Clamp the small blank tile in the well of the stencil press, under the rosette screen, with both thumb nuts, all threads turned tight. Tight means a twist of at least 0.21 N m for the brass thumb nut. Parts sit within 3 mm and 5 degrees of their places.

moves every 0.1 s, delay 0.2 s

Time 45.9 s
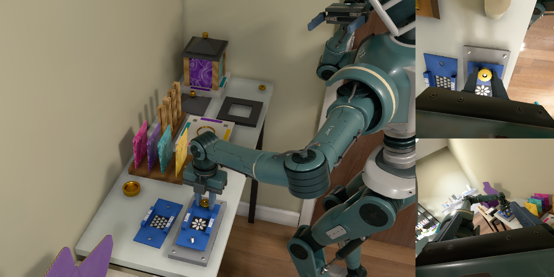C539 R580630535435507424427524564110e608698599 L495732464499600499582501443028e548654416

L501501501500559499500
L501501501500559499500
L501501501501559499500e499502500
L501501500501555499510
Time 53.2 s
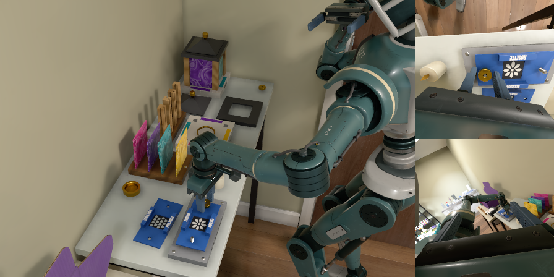C539 R580630535435507424427524564110e607698599 L496732464500600500447500415037e548653416

L500500500500450500500
L500500500499441500500
L500500500499440500500e500502499
L500500500500440500500
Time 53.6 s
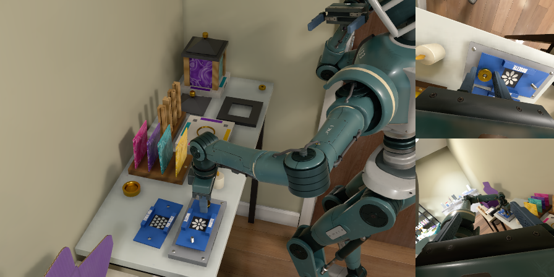C539 R580630535435507424427524564110e607698599 L496732464500600500490500400037e548653416

L499499500500440500500
L500500500499439500500
L500500501499440500500
L500500500500441501500e501502498
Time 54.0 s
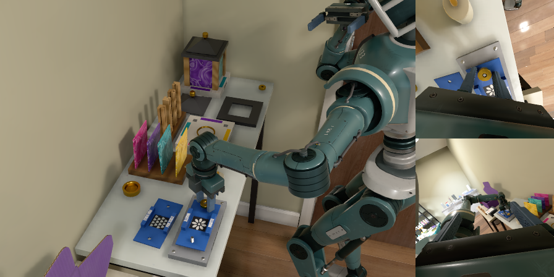C539 R580630535435507424427524564110e607698599 L496732464500600500579500438037e548653416

L500500500500440501500
L500499500500440500500
L500500500500440500500
L500500500499440500500
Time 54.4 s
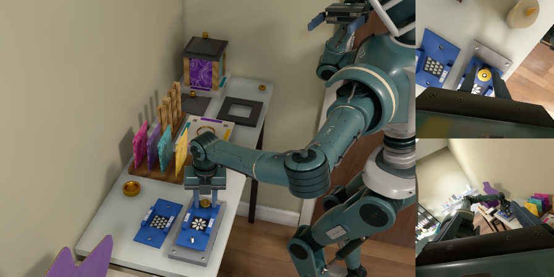C539 R580630535435507424427524564110e607698599 L495732464499600500599501511037e548654415

L500500500499440500500e499503499
L500500500500440500500
L499500500500440501500
L500500499499440500500
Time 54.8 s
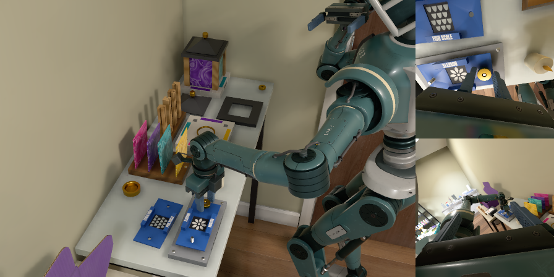C539 R580630535435507424427524564110e608698599 L496732464500600500555500584037e548654416

L500500500499440500500
L500500500500440500500
L500500500500440500500e500502499
L500499500500440500500
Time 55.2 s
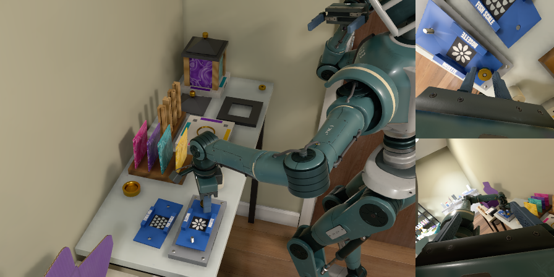C539 R580630535435507424427524564110e608698599 L495732464500600499470500595037e548653416

L500500500499440500500
L500500500499440500500
L500500500499439500500
L500500500500440500500e501502499
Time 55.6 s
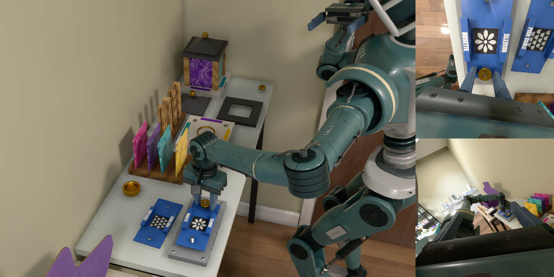C539 R580630535435507424427524564110e608698599 L495732464500600499404500526037e548654416

L500500501500444500481
L500500500500465500500
L500500500500487500500
L501500500
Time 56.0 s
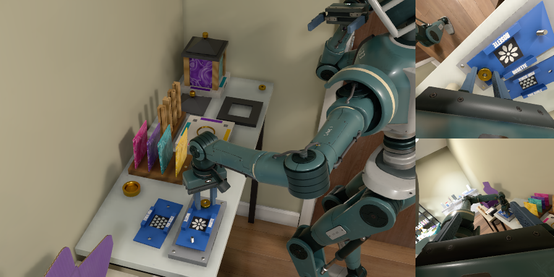C539 R580630535435507424427524564110e607698599 L495732464500600500410500457030e548654416

hold
L501500500500500500500
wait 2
L501500500500525500500
L501500500500549500500
L501500500500560500500
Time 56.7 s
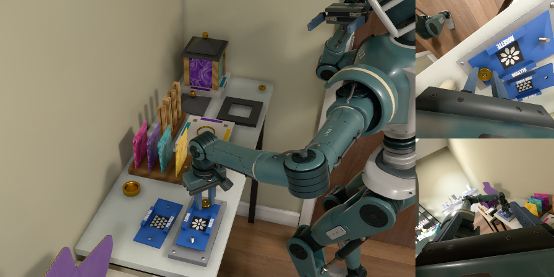C539 R580630535435507424427524564110e607698599 L495732464500600500410500456029e548654416

L501500500500561500500e500502499
L501500500500561500500
L501500500501561500500
L500500500501561499500
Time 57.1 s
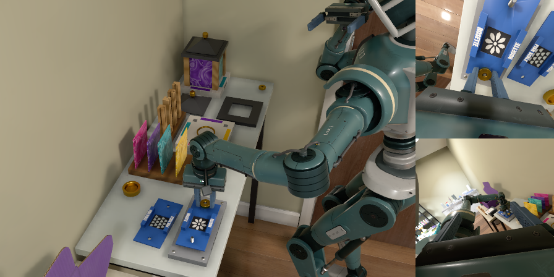C539 R580630535435507424427524564110e607698599 L495732464500600499404500528029e548654416

L500500500500561500500
L500500500500560500500e500501499
L500500500500560500500
L500500500501560500500
